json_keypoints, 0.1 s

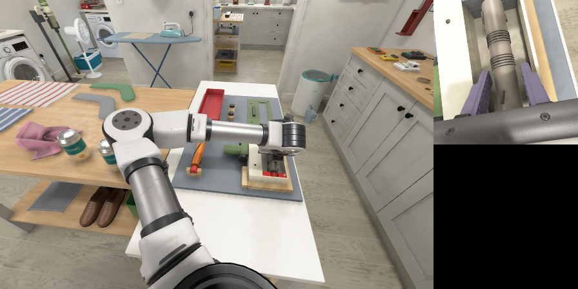R 739 -131 45, 60 0 -80, -1 -100 0, 40. Base. Camera 252 10 513, 73 9 -68, 12 -99 0
{"arm": {"points": [666.8, -130.6, 141.5, 738.8, -100.9, 45.4, 738.3, -161.1, 45.3]}, "base": [0.0, 0.0, 0.000]}

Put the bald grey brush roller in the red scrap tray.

{"arm": {"points": [666.9, -130.6, 141.9, 738.6, -120.9, 45.7, 738.5, -141.1, 45.6]}}
